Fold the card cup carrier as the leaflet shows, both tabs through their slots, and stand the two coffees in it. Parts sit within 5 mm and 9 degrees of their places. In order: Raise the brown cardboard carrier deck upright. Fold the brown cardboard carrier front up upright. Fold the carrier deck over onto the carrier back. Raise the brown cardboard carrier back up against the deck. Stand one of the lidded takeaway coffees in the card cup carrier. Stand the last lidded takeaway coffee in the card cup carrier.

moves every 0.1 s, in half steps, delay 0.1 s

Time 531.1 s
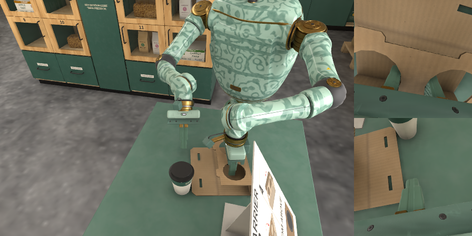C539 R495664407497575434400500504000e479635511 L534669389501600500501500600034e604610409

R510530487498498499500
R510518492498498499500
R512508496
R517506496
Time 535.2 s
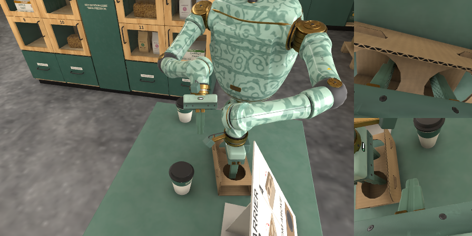C539 R508647408498574433400500503000e481630506 L534667389500600500501500600060e604607409

L501398503
R499498502 L499400509502500501540
R485494502 L484434544503504514540
R470488503500498500500 L470470582503506525528e525522497
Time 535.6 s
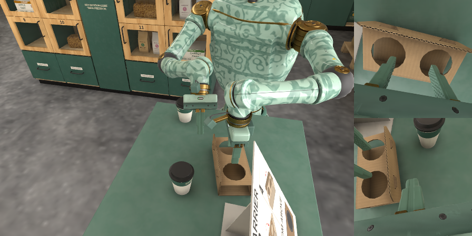C539 R508647408498574433400500503000e481630506 L534648389499600500500500600077e605598408

R463486503 L465486598504508531500e523542498
R463488503500498500500 L461488601506510532500
R465488504 L461490601506510532500
R465486504500498500500 L460490602505510534500
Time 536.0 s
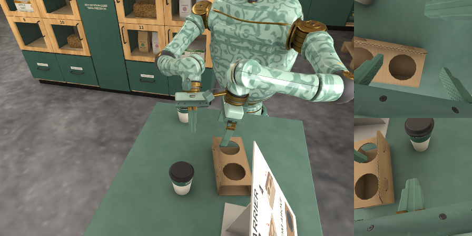C539 R500644408499574433400500502000e477628508 L525642411475597503508498600105e610606408

R464486501 L459492604505510534500
R464486501 L458496601507512535500
R465486504500498500500 L458498601507512535500
R465486504 L459496604505512534500
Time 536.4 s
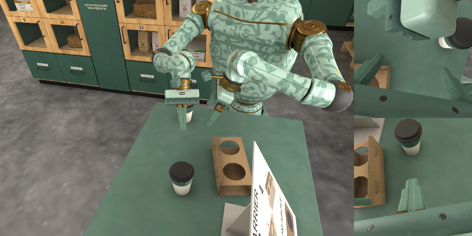C539 R493641408499574433400500501000e474626510 L517641430455589508515499599105e609613409

R463486503500498500500 L459496604506514532500e476560523
R466488502 L461498596506514532500
R480492502 L477498559503508521500
hold
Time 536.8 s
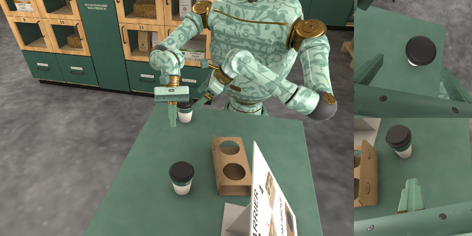C539 R485638409501574433400500499000e472624511 L508640452436575516524500597105e604625414

L501500503
L500500500502500501500
hold
hold
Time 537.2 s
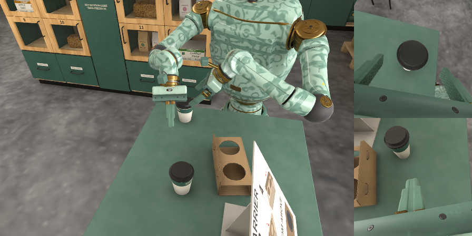C539 R484638409500574433400500499000e471624511 L507640454434573517525500597105e603627414

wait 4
R501498503
hold
hold
hold
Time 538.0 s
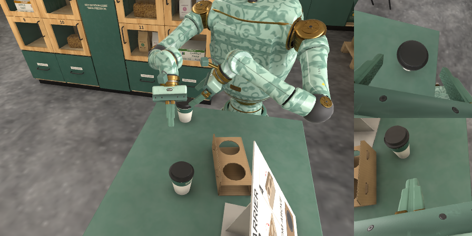C539 R484638409500574433400500499000e471624512 L507640454434573517525500597105e603627414

L479524508
L455548515
L454550516500502500500
L467538512
